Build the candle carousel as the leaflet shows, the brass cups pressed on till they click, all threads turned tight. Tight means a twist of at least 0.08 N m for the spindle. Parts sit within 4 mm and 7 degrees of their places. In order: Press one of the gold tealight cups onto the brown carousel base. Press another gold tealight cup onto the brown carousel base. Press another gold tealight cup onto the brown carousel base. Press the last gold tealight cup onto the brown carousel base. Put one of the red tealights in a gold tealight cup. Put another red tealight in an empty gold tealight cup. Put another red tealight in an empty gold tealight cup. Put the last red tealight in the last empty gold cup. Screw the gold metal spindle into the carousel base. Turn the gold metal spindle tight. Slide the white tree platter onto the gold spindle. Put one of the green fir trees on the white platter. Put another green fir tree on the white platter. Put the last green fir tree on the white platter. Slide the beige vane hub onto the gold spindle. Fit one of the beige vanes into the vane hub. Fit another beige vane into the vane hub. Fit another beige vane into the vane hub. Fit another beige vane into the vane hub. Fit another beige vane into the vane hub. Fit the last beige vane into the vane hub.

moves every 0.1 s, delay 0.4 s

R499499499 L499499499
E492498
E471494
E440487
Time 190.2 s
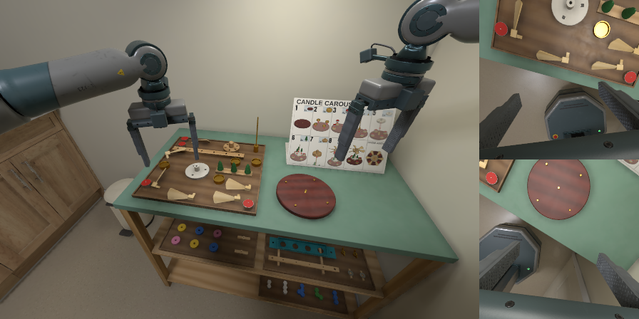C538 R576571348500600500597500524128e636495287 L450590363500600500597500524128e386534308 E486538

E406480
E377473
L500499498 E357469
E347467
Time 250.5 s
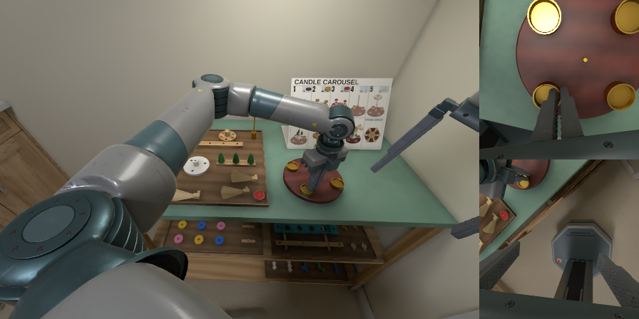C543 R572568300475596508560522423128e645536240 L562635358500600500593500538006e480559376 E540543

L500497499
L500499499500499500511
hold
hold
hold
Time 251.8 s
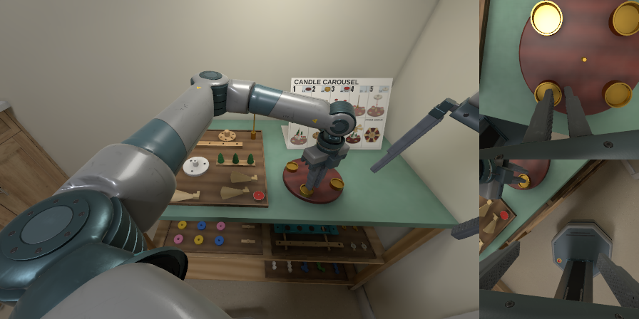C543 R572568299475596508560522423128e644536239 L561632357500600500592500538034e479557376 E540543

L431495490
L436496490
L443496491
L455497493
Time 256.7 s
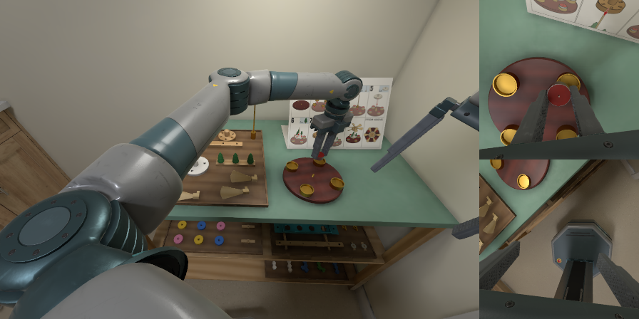C543 R572568299475596508560522423128e644536239 L576626390500600499592501538036e493554372 E540543

hold
L500501498501500501500
L501503497
L501508497
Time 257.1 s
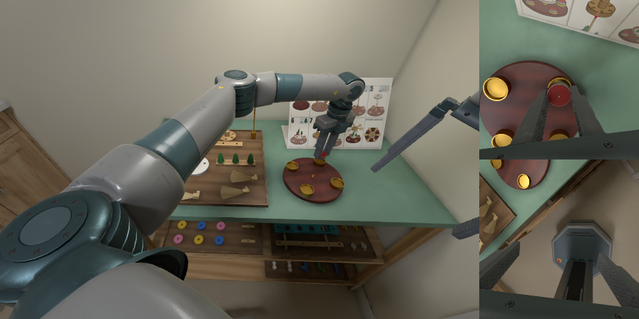C543 R572568299475596508560522424128e644536239 L579627392500600500592500538036e496555371 E540543

L500511498501500500500
L500513498
L499513499
L499509499
hold
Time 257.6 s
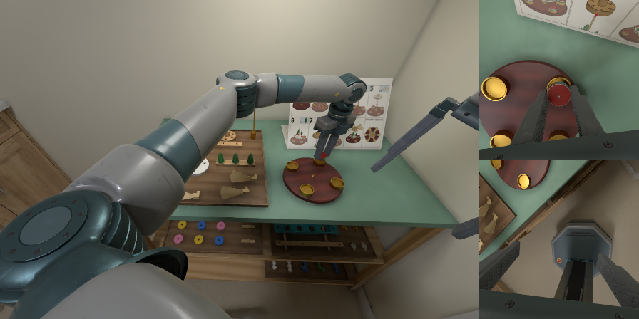C543 R572568299475596508560522424128e644536239 L579628391499600501592501538036e497555370 E540543

hold
hold
hold
L499499499500500500516
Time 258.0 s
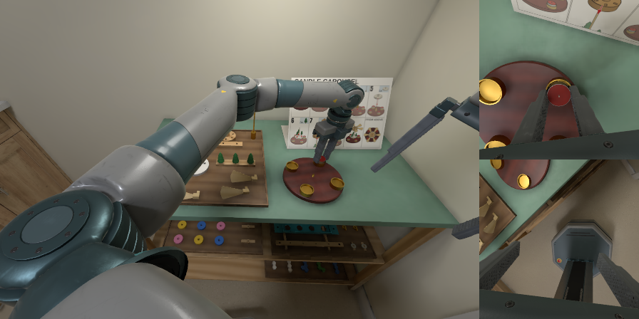C543 R572568299475596508560522423128e644536239 L579633391499600501592500538036e497558370 E540543

hold
hold
hold
L499497499
L499488499
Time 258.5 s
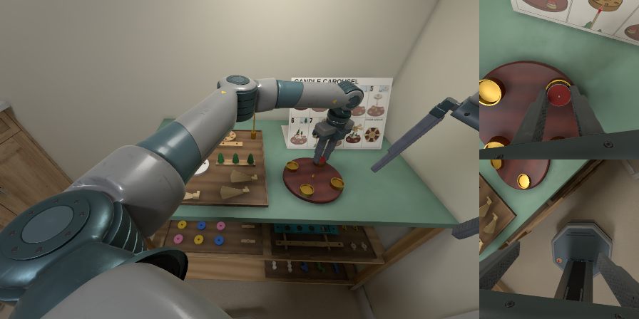C543 R572568299475596508560522424128e644536239 L579633391499600501592500538044e497558370 E540543

L496479498
L479478495500497500500
L459483492500493500503
L442490490500490500500e442492518
L434495489500488500500
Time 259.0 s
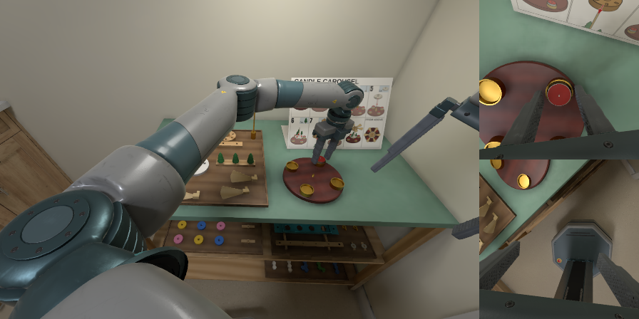C543 R572568299475596508560522423128e644536239 L579632391499600501592500538052e497557370 E540543

L431498488499488500500
L431500488499488500500
L432500488499488500500
L432499487499488500500
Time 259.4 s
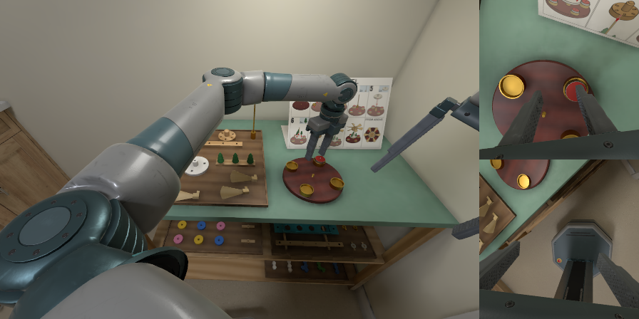C543 R572568299475596508560522424128e644536239 L569627389499600502590500544055e485554374 E540543

L431499487499487501500
L431499487499488501500
L431499487499488501500
L432499487499488500500
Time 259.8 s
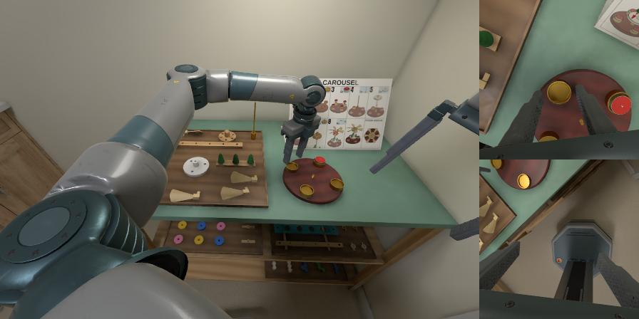C543 R572569299475596508560522424128e644537239 L547627386500600502583499556055e462554378 E540543

Re499501501 L432499487499488500500e436499485
L432500487499488500500e437500481
L432499487499488501500e436498477
L432499488499488501500
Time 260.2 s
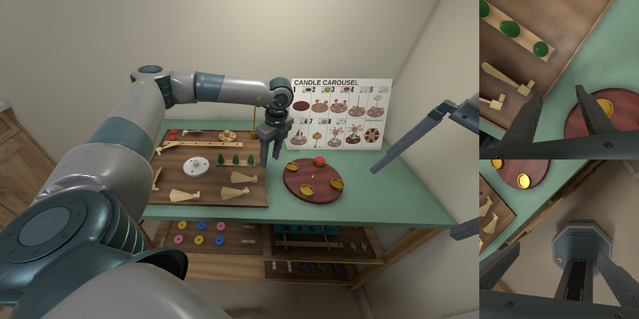C543 R572569299475596508560522424128e645537239 L524627382500600502574499567055e439554377 E540543

L433498488499487501500
L433499487499487500500
L433498487499487500500
L433499487499487500500
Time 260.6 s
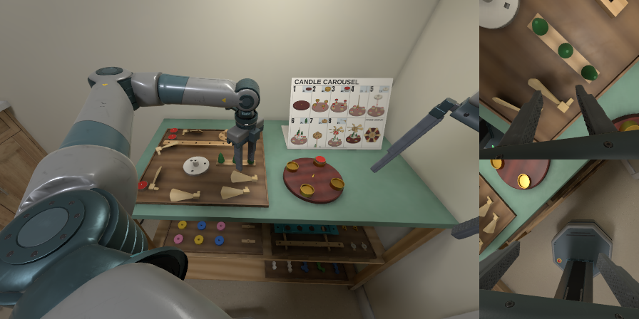C543 R572568299475596508560522424128e645536239 L502626378500600502564499577055e417553371 E540543

L433499487500486501500
L433499487500484501500
L433499488500485501500
L433498488499487500500
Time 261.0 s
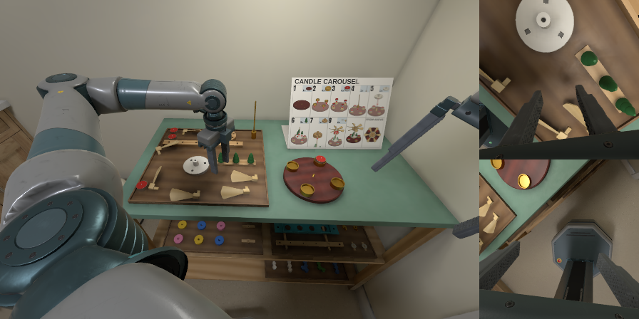C543 R572567299475596508560522424128e645536239 L479626374500600501552499585055e395554359 E540543

L433499488499490500500
L433499487500491500500e461503439
L433499487500491501500e465505439
L434499487500491501500
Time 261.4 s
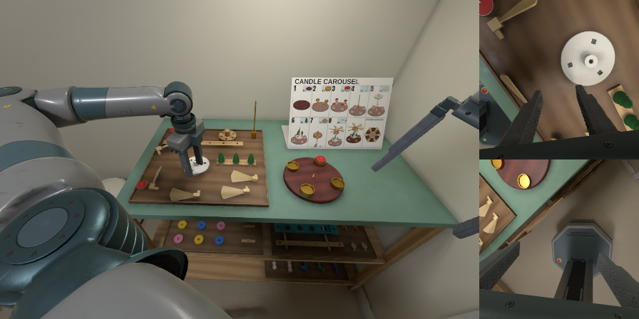C543 R572567299475596508560522424128e645536239 L457626370500600501537499593055e377555342 E540543

L439499489500491501500
L446499490500491500500
L459498492500492500500
L470498494
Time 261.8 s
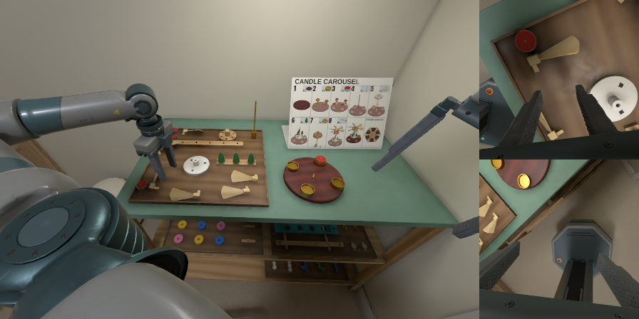C543 R573567300475596508560522423128e645536239 L437625367501600500527500596055e362555321 E540543

L483499496500497501500
hold
hold
hold
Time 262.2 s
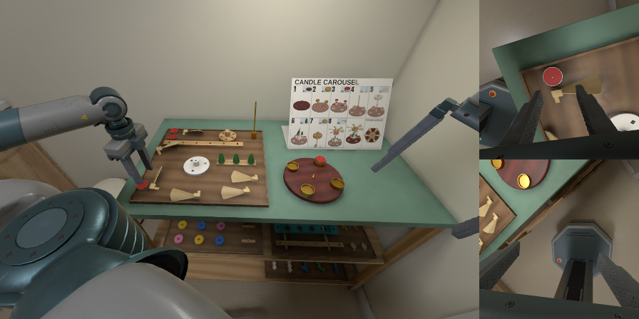C543 R573568300475596508560522424128e645536239 L416626364501600500516500599055e355556304 E540543

hold
hold
hold
L501499499
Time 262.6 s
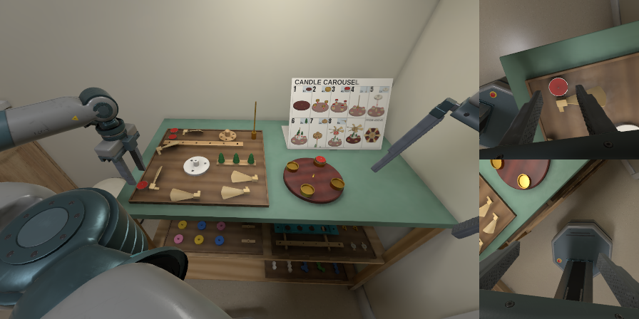C543 R573568300475596508560522423128e645536239 L411626363500600500513500599055e354556300 E540543

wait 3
L501506498e501504502
L501515498e500504501
L501524498e501503503
L500527498e501502503
L500525498e501502503
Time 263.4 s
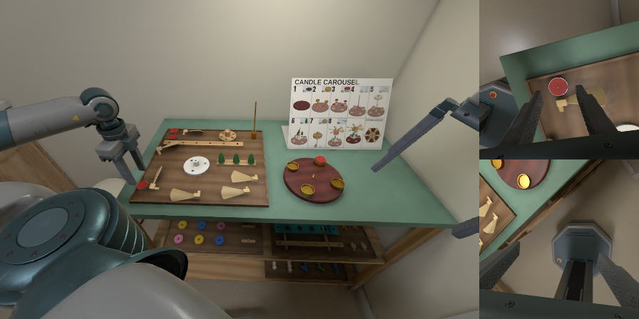C543 R573568300475596508560522423128e645536239 L412626363500600500513500599055e354556300 E540543

L500520498e501501503
L500512498e500501501
L500505498
hold
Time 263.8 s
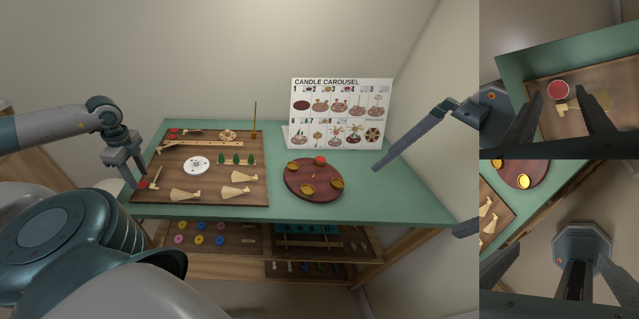C543 R573568300475596508560522423128e645536239 L412632363500600500513500599055e354557301 E540543

hold
L500499498500500500460
L500499499500500500460
L500499499500500500460
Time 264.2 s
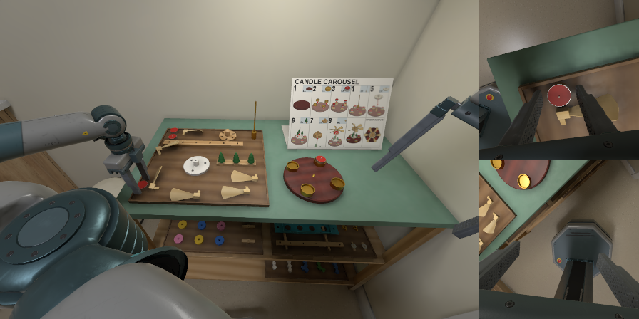C543 R573567300475596508560522424128e645536239 L412638362500600500513500599055e354557301 E540543

L500498499500500500490
L501497499500500500490
L503488499500500500490
L508478499
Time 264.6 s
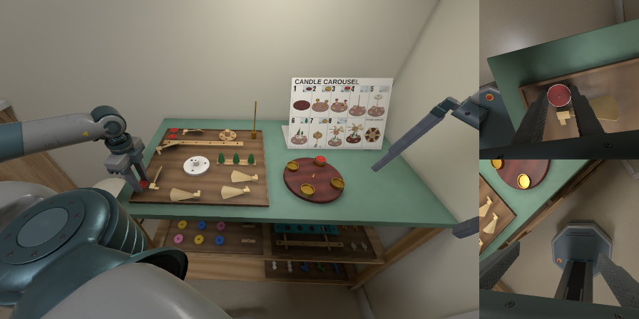C543 R573567300475596508560522423128e645536239 L412638362500600500513500599036e354557301 E540543

L525471499
L543469498e511499533
L557470498e517499547
L563471499e523500555
L565474499e529498560
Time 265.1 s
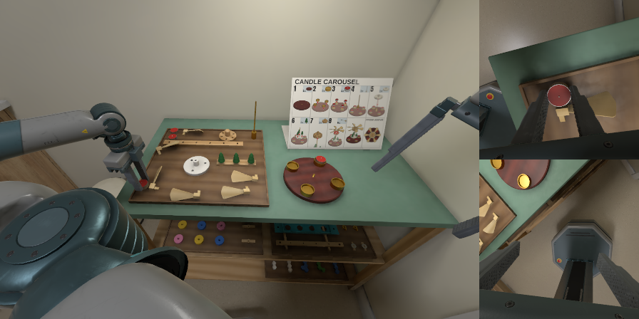C543 R573567300475596508560522423128e645536239 L413635362500600500513500599036e354557302 E540543

L567477499
L568482498
L569486498
L570489498
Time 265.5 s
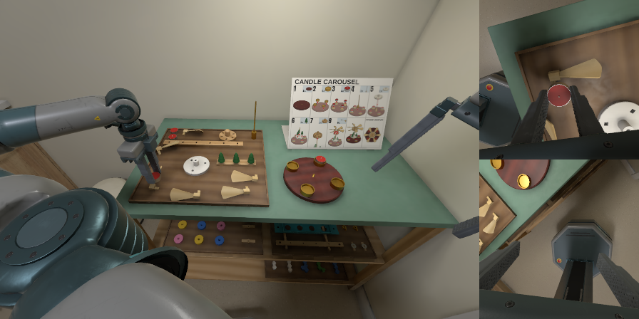C543 R573568300475596508560522423128e645536239 L429625363499600500513500599036e359556315 E540543

L570492498
L570494498
L570496498
L571498498
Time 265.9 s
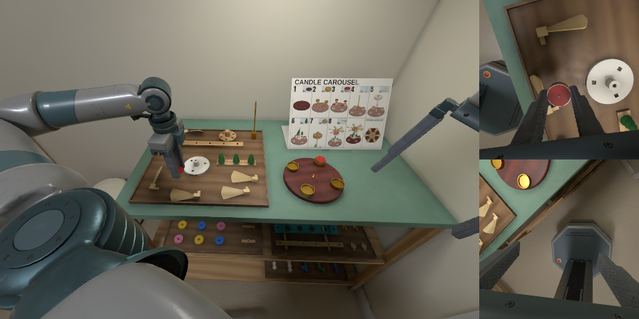C543 R573568300475596508560522423128e645536239 L451619363499600500513500599036e371555336 E540543

L571499498e570493544
L571499499
L570498499
L570498498
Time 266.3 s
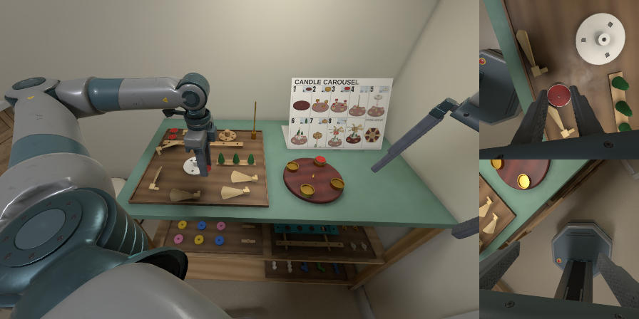C543 R572568299475596508560522423128e645536239 L474617363499600500513500599036e391553355 E540543

L570499498
L570499498e573496519
L570499499
L571500499
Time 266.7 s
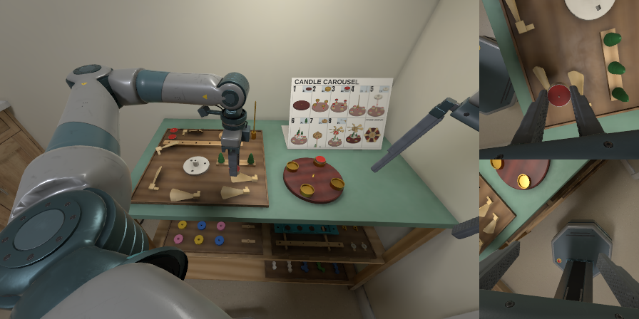C543 R572568299475596508560522423128e645536239 L498617363499600499513501599036e414551369 E540543

L570502498
L570504498
L570505499
L569507499
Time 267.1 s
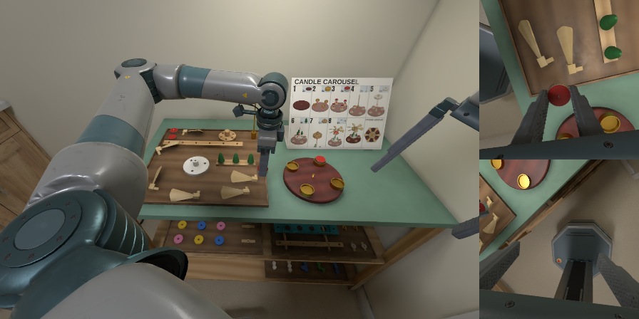C543 R572568299475596508560522423128e644536239 L521617363499600499513501599036e438549377 E540543

L569509499e568504491
L568512499
L567513499
L562514499
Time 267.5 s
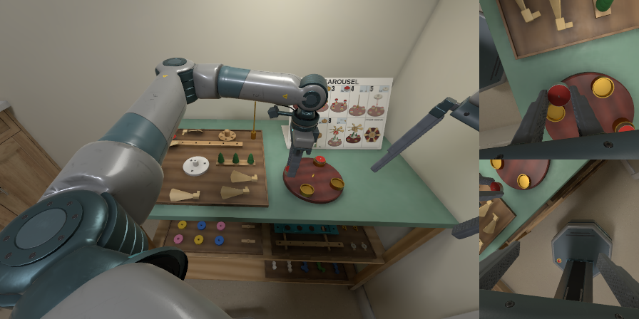C543 R572568299475596508560522423128e644536239 L545619363499600499513501599036e462550378 E540543

L555513499
L543510500
L530507500
L516504501
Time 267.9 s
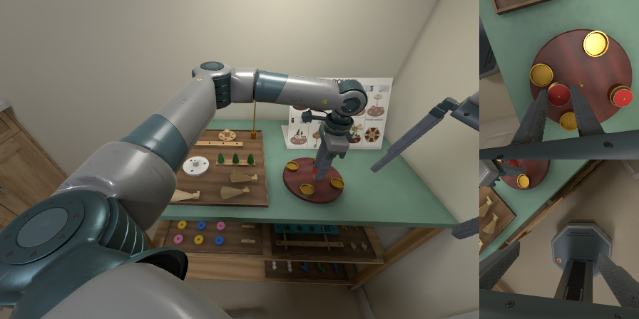C543 R572568299475596508560522423128e644536239 L568622363499600499513501599036e484552375 E540543

hold
L501500500
hold
hold
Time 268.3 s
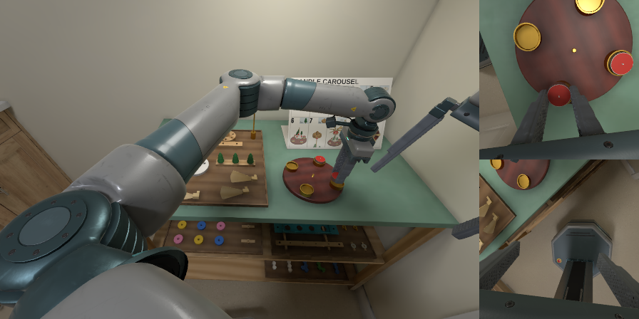C543 R572568299475596508560522423128e644536239 L584627362499600499513501599036e499554369 E540543

hold
hold
hold
L498499500
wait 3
L500500498
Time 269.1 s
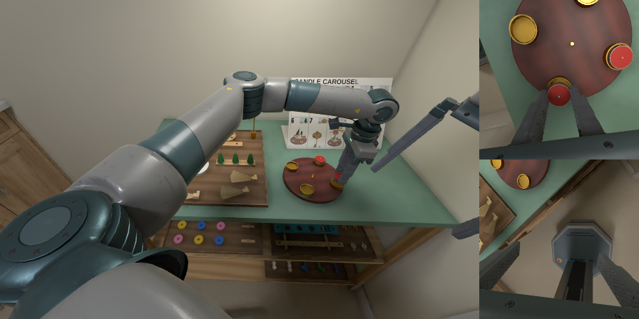C543 R572568299475596508560522424128e644536239 L586627363500600500513500599036e501555369 E540543

L501503498
L501507498
L500511499
L499513499
L499513499
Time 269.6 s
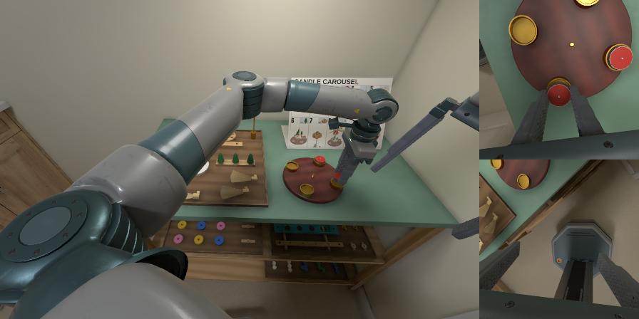C543 R572568299475596508560522424128e644536239 L586627363500600500513500599036e501555369 E540543

L499509499
hold
L499501499
hold
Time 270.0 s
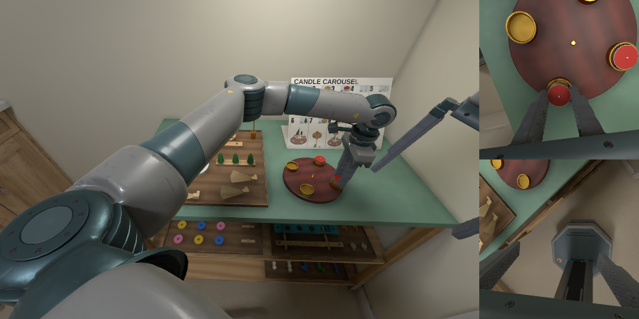C543 R572568299475596508560522424128e644536239 L586631362500600500513500599036e501557368 E540543

hold
L499499499500500500516
hold
hold
hold
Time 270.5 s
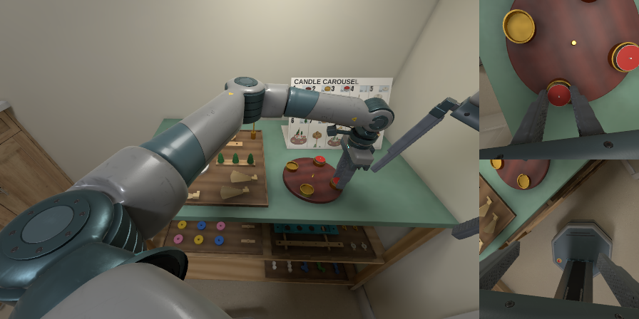C543 R572568299475596508560522424128e644536239 L586633362500600500513500599036e501558368 E540543

L499493500
L499483500
L489476504500498500500
L471475512500493500500
L453479520500489500495
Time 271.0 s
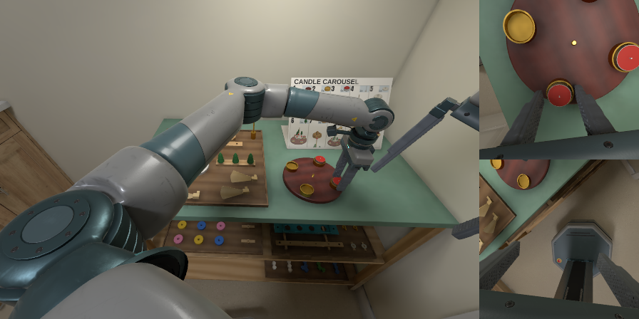C543 R572568299475596508560522424128e644536239 L586633362500600500513500599052e502558368 E540543

L442484525500486500500
L437488526500486500500
L436491526500487500500
L437492526500488500500e440496512
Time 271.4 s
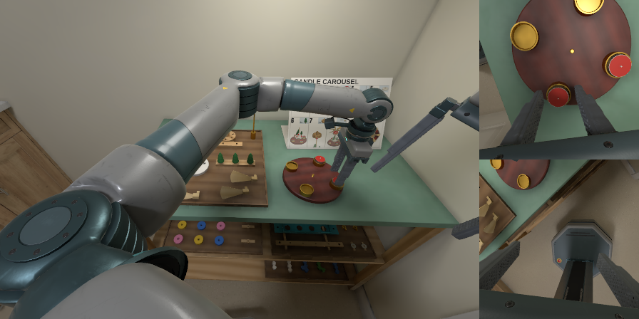C543 R572568299475596508560522424128e644536239 L581626365500600500509500600052e498555370 E540543

Re500504502 L437493526499488500500e441495507
L437495526499487501500
L436497526499484501500
L437496527500482501500
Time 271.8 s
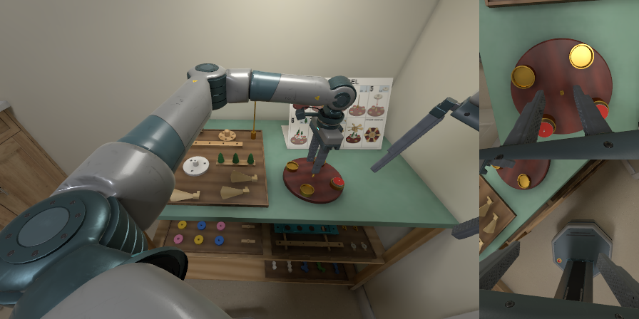C543 R572568299475596508560522424128e644536239 L564623372500600501495499600047e478552376 E540543

L437497526500482501500
L437498526500483500500
L437499526500484500500
L437499527500485500500
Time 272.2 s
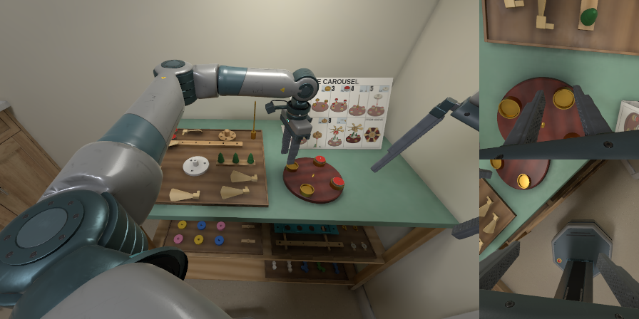C543 R572568299475596508560522424128e644536239 L540621383500600500477500597047e457551378 E540543

L437499526500485501500e451499488
L437499526500485501500
L438499526500485501500
L438499526500485500500
